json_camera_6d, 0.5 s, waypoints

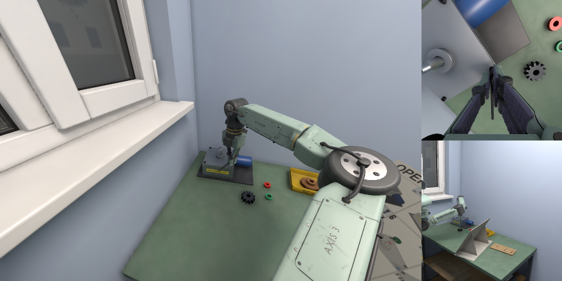R 93 92 658, 0 86 51, 69 37 -62, 4. Base. Camera 537, 0 -86 -51
{"arm": {"position": [0.093, 0.092, 0.658], "rotation": [0.722, -0.353, 0.595, 0.692, 0.374, -0.618], "gripper": 0.004}, "base": [0.000, 0.000, 0.000]}

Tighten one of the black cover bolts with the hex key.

{"arm": {"position": [0.094, 0.092, 0.661], "rotation": [0.976, -0.116, 0.186, 0.219, 0.500, -0.838], "gripper": 0.000}, "base": [0.000, 0.000, 0.000]}
